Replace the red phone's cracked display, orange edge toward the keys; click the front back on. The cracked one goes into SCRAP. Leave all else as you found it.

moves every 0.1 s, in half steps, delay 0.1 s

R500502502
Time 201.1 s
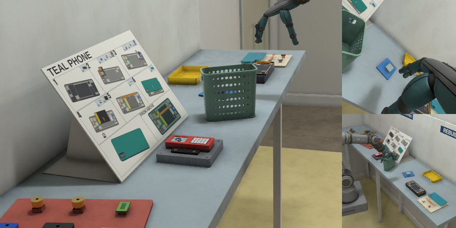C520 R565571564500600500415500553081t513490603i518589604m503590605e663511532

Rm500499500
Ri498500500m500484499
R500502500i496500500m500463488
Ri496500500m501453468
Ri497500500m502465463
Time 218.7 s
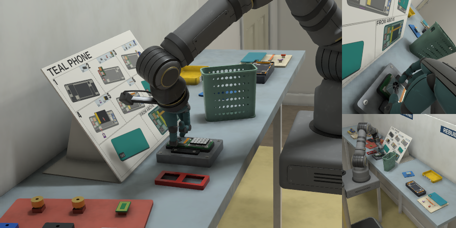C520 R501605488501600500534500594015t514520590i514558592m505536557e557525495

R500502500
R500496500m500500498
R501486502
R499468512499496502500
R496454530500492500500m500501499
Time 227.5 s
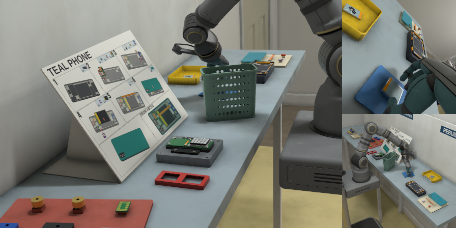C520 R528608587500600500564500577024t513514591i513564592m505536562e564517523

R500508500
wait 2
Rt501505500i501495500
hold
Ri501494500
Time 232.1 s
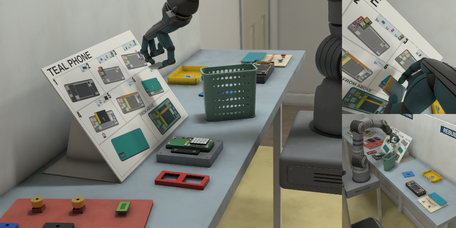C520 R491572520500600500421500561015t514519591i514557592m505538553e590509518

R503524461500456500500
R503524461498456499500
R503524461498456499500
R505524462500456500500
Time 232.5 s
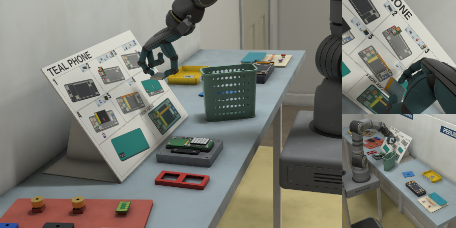C520 R492576512500600500407500536015t514519591i514557592m505538553e592509518

R506524464499456502500
R507524467499456502500
R508524471498456499500
R510526474500456500500
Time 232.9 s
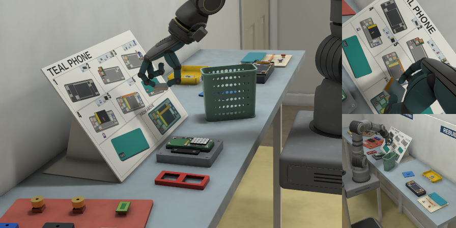C520 R493581505499600500400499505015t514519591i514557592m505538553e592509519

R510526474500456500500
R511526474500456500500
R510526474500454500500
R510524474500454500500
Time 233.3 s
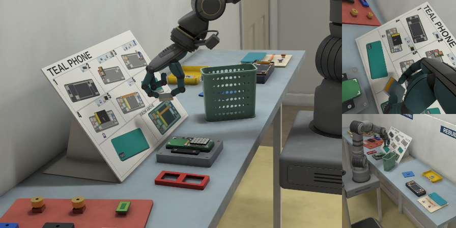C520 R494585500500600500402500481015t514519591i514557592m505538553e592509519

R509524476500454500500
R510522478500456500500
R510520480500454500500
R509520482500454500500
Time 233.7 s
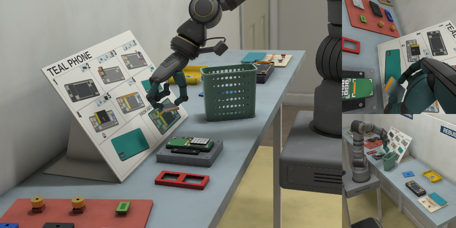C520 R496589496500600500411500453015t514519591i514557592m505538553e589509518

R509518484500454500500
R509518484500456500500
R511518484499456502500t500506497i501493498m500500499
R510518486499456502500
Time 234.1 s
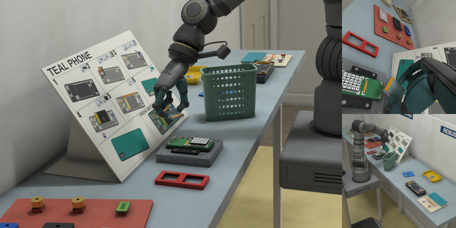C520 R498592492500600500428500430015t514519591i514557592m505538553e584510516

R510518486500454500500
R508520486500456500500
R509524484498458499500e464512473
R508530488498466499500
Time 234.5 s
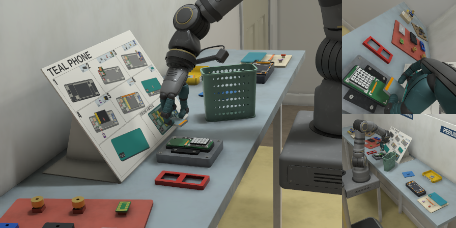C520 R500596489499600500454499411015t514520591i514557593m505538552e577511512

R505538491500478500500
R502536499500490500500
R502524501
Ri502492496
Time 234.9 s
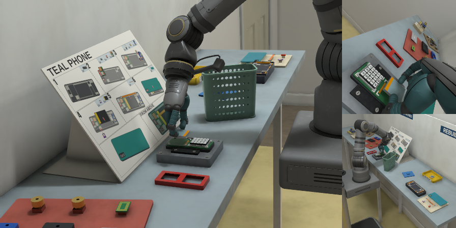C520 R501602487500600499466499406015t514520591i514557593m505538552e573513509

hold
hold
R498506501
R495510503
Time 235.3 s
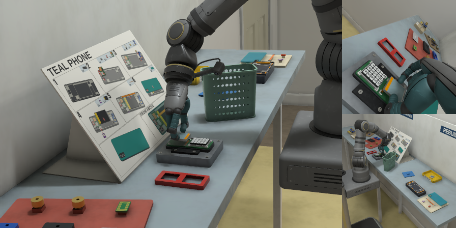C520 R501602487500600499466499406015t514520591i515557593m505538552e572513509

R495514503
R498512501
R499510502
R501506502501500498500
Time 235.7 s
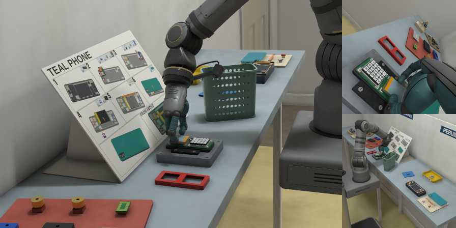C520 R500604488500600499466499406015t514520591i515557593m505538552e571514508

R501506502
R502504501499500496500
R500504500497500495500
R500506500498500493500
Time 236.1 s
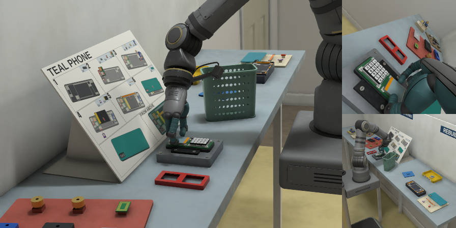C520 R501605488501600499466499406015t514520591i515557593m505538552e570514508

hold
hold
hold
Rt500503499i500496499
Rt501500500i500499500
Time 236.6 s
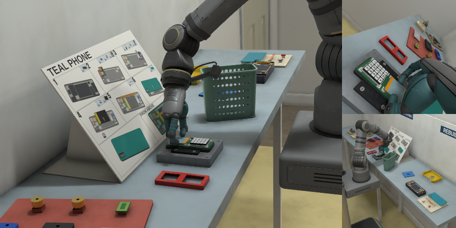C520 R501605488504600498466500406015t514520591i515557592m505538552e569515507

Rt500499500i500501500
Rt500498500i500502500
R499502502t499497500i500503500
Rt499496500i499505500m500500501
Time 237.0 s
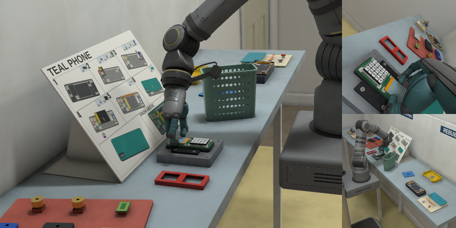C520 R501605488504600498466500406017t514519591i515558592m505538552e569515507

Rt499496499i499506499m500499505
Rt500498499i499504499
Rm500500505
Rm500500505
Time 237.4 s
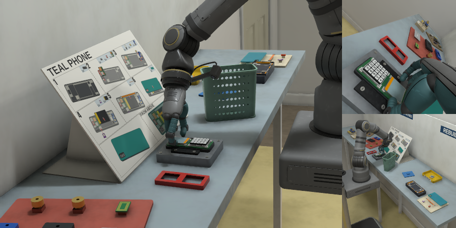C520 R501605488504600498466500406023t514514590i514564592m505537556e569515507

Rm500500505
hold
hold
R501486496501500502500t499494501i499506500
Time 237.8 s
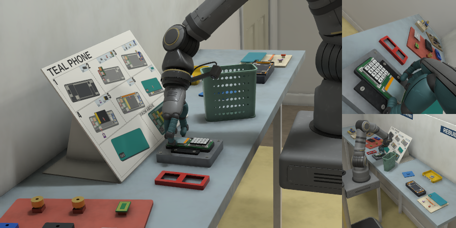C520 R501605488504600498466500406024t514514590i513564591m505537562e569515507

R502472486502500507500
R503470453504500507500
R502480418
R502492390
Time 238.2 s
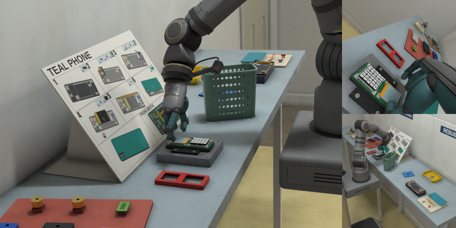C520 R501600483501600500466500406032t513509591i513570591m505537562e573513508

R504500383
R505514387
R503526399
R502540434
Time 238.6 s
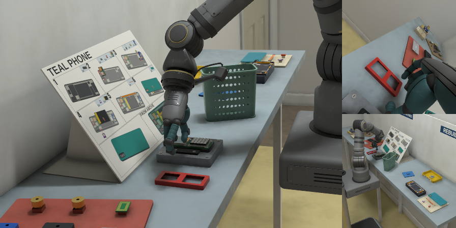C520 R501601462501600501466501406032t513508591i513570591m505537562e572515502

R500542471
R499530496499500502500
R499514502
hold
